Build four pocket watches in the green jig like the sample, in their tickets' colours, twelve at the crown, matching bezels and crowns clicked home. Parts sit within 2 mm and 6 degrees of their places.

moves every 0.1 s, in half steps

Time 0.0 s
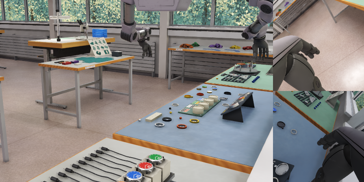C514 R679564703500600500551500586096t515488623i526605624m505606625r484606622l460602603e652485607 L521581862500600500449500414096t515512623i526395624m505394625r484394622l460398603e488531763

hold
Lm500502500
Lm500519499r501511501l500502501
Lm500544485r504542494l505524507
Lm500554462r505562467l511553495
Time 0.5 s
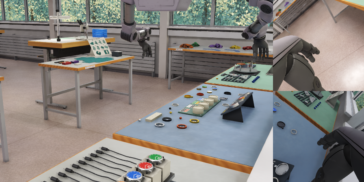C514 R679564703500600500551500586096t515488623i526605624m505606625r484606622l460602603e652485607 L521581862500600500449500414090t515512623i526395624m505418622r486412622l462406607e488531763

Li500501500m500539457r503548448l512559467
Lm500516471r501520459l507536454
Lr500503479l501508468
Li500499500m500501494r500500492l499498486
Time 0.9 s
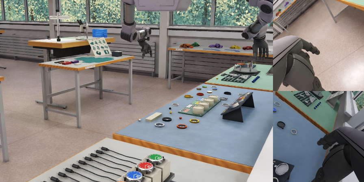C514 R679564703500600500551500586096t515488623i526605624m505606625r484606622l460602603e652485607 L521581862500600500449500414071t515512623i526396625m505457579r489460571l473464566e488531763

Li500501501m500500495l500499494
R494500501502500500500 L494498501500496500500t500497501i499508501
R485500505506500501500 L486494503500492500500t500493501i499512501
R471500511514500499500 L470486503500482500500t500490501i499512500
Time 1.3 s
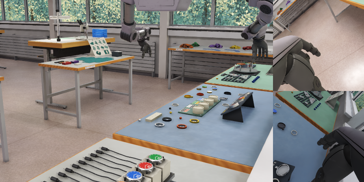C514 R678564704500600502551498586096t515488623i526605624m505606625r484606622l460602603e651486607 L519580862500600500452500413064t515509624i525404626m505457574r489460566l473463560e487531763

R454496520522498498500 L451480505500470500500t500490500i499510495
R439490526528500499500 L433476508500462500500t500490498i499510491
R431480531534502497500 L423474511500454500500t500490493i500505493
R433470532537502496500 L419474510500452500500i500503494
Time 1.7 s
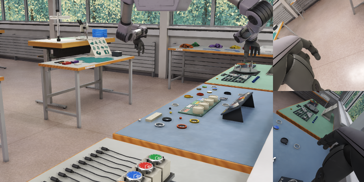C514 R666561710502597522551480584096t515488623i526605624m505606625r484606622l460602603e636500601 L506575864500600500477500403042t515494622i524417618m505457574r489460566l473463560e479531761

R435460530537504494500 L417478510500450500500t500495493
R441452528535508491500 L417482510500450502500t500497498i500501500
R447446527535510489500 L417486510500450502500t500493500i499507499m500500499r500500498l500500498
R456444522531512487500 L423490511500452500500t500499498i500501499m500500501r500500499l500500499
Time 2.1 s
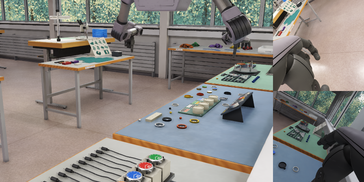C514 R654552716508590544553459574096t515488623i526605624m505606625r484606622l460602603e612515599 L490571865500600500510500400036t515489616i524419616m505457574r489460566l473463560e472529762

R464446515527512489500 L431494509500458500500t500498499i500502499m500500499
R477456510519510492500 L447496507500468502500t500493498i499506498m500500497r500499498l500499498
R487472505511506495500 L470500503500480502500t500501498i500498500m500500501r500500501l500500501
R494486503506502497500 L486500503500490500500m500500502
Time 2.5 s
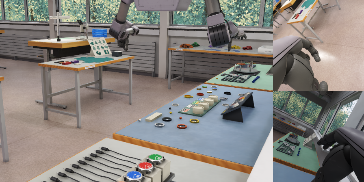C514 R648541720519580557554443562096t515488623i526605624m505606625r484606622l460602603e594522603 L477570867500600500537500407027t515483615i523425614m505457572r489460564l473462558e469526764

L494500501500496500500t500505499
hold
Li500499500
R500500500 L500500500
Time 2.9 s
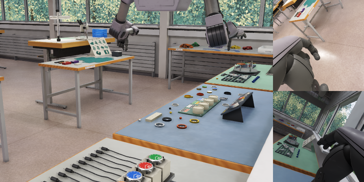C514 R647540720520578559554441560096t515488623i526605624m505606625r484606622l460602603e593522603 L475570867500600500540500408035t515488613i524419615m505457575r489460566l473463560e469526764

B500501498
B498502493
B497505486
B495507479
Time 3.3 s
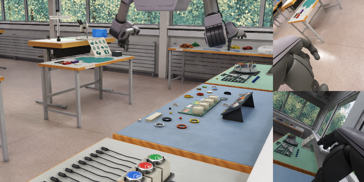C514 R647540717521578558555441559096t515488623i526605624m505606625r484606622l460602603e590522601 L478570868500600500538500407035t515488613i524419614m505457575r489460566l473463560e469526765

B494510473
B493512466
B492515459
B490517453
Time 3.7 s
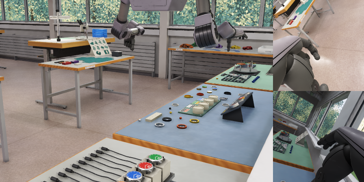C514 R644540706527578556561441553096t515488623i526605624m505606625r484606622l460602603e576522597 L492570874500600500528500404035t515488613i524419614m505457575r489460566l473463560e472526772

B489518449
B488520443
B487522437
B487524433
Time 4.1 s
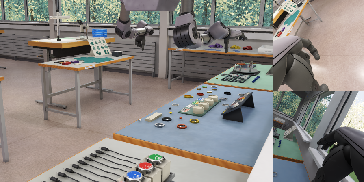C514 R637540688536578551569441542096t515488623i526605624m505606625r484606622l460602603e551522591 L515570879500600500512500401035t515488613i524419614m505457575r489460566l473463560e479526782

B486526429
B485526426
B485527423
B484529419
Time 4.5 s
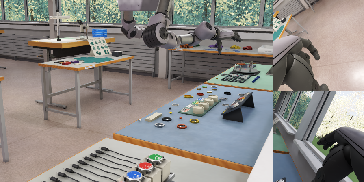C514 R623540666546578541577441526096t515488623i526605624m505606625r484606622l460602603e518522591 L547570879500600500489500401035t515488613i524419614m505457575r489460566l473463560e490526793

B484530418
B484530419
B484530418
B484530417
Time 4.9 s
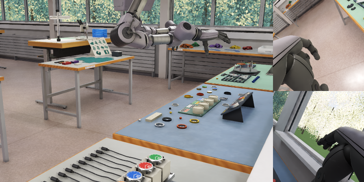C514 R605540649554578530580441508096t515488623i526605624m505606625r484606622l460602603e481522600 L577570873500600500468500405035t515488613i524419614m505457575r489460566l473463560e505526802

B484530416
B484529419
B484528420
B484528422
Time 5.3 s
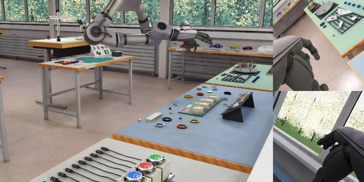C514 R576540632561578514579441485096t515488623i526605624m505606625r484606622l460602603e448522618 L614570855500600500442500418035t515488613i524419614m505457575r489460566l473463560e522526808

B485527425
B486526428
B486525430
B487523435
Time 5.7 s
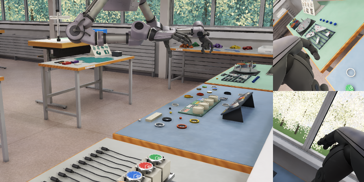C514 R551540625562578500574441468096t515488623i526605624m505606625r484606622l460602603e423522640 L638570835500600500425500433035t515488613i524419614m505457575r489460566l473463560e537526809

B488521441
B489520445
B490518450
B491515456
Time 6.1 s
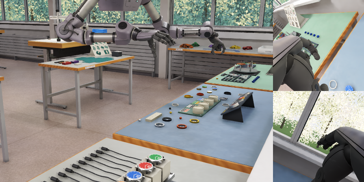C514 R534540624561578490568441457096t515488623i526605624m505606625r484606622l460602603e408522661 L651570818500600500416500445035t515488613i524419614m505457575r489460566l473463560e549526807

B492513463
B493511469
B494509474
B496506482
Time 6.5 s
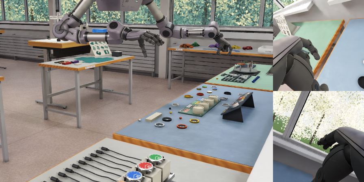C514 R520540625560578483563441449096t515488623i526605624m505606625r484606622l460602603e401522674 L659570804500600500410500456035t515488613i524419614m505457575r489460566l473463560e556526805

B498503489
hold
hold
hold
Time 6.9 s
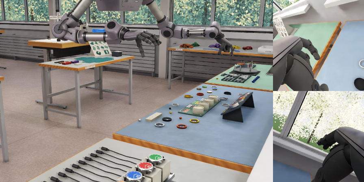C514 R518540625559578482562441448096t515488623i526605624m505606625r484606622l460602603e399522676 L661570801500600500409500458035t515488613i524419614m505457575r489460566l473463560e557526805

hold
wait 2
R500506500 L500506500
R500516500e500516500 L500516500e500516500
R500526500e498528498 L500526500e500530502
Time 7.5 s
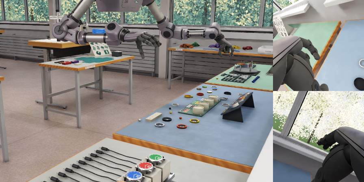C514 R518543625559578482562441448096t515488623i526605624m505606625r484606622l460602603e400523676 L661573801500600500409500458035t515488613i524419614m505457575r489460566l473463560e557528805

R500534500e498538498 L500534500e500538502
R500542500e502540502 L500542500e500540500
R500552500e503544508 L500552500e498542496
R500548500e501544506 L500548500e500542498
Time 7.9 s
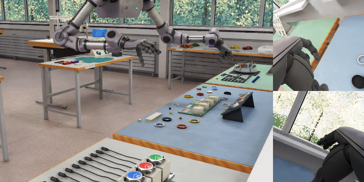C514 R518553625559578482562441448096t515488623i526605624m505606625r484606622l460602603e400532677 L660583801500600500409500457035t515488613i524419614m505457575r489460566l473463560e557536804

R500542500e500542502 L500542500e500542498
R500542500e500540500 L500542500e500542500
R500542500e500540500 L500542500e500542500
R500540500e498542498 L500540500e500542500
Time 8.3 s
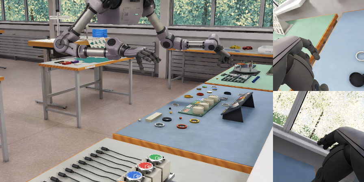C514 R518562625559578482562441448096t515488623i526605624m505606625r484606622l460602603e400542677 L661592801500600500409500458035t515488613i524419614m505457575r489460566l473463560e557546804

R500538500e498540498 L500538498e500542500
R500542500e500542500 L500542500e500542500
R500542500e500542500 L500542500e500540500
R500542500e500542500 L500542500e500542500
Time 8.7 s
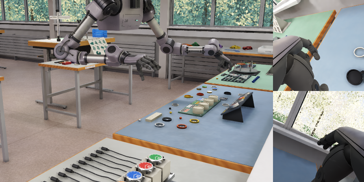C514 R518571625559578482562441448096t515488623i526605624m505606625r484606622l460602603e400551677 L661601801500600500409500458035t515488613i524419614m505457575r489460566l473463560e557555804

R500542500e500542500 L500542500e500542500
R500540500e500540500 L500540500e500542500
R500538500e498540498 L500538500e500540500
R500540500e498540498 L500540500e500542500
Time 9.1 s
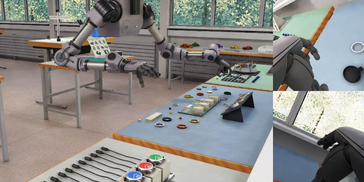C514 R518580625559578482562441448096t515488623i526605624m505606625r484606622l460602603e400560677 L661610801500600500409500458035t515488613i524419614m505457575r489460566l473463560e557564804

R500542500e500540500 L500542500e500540500
R500542500e500540500 L500540500e500540500
R500540500e500542500 L500540500e500542500
R500534500e498540496 L500534500e500540502
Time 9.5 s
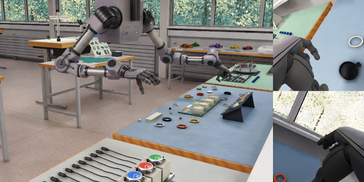C514 R518589625559578482562441448096t515488623i526605624m505606625r484606622l460602603e400569677 L661619801500600500409500458035t515488613i524419614m505457575r489460566l473463560e557573804

R500528500e495536489 L500528500e502538504
R500516500e497522492 L500516500e502524504
hold
hold
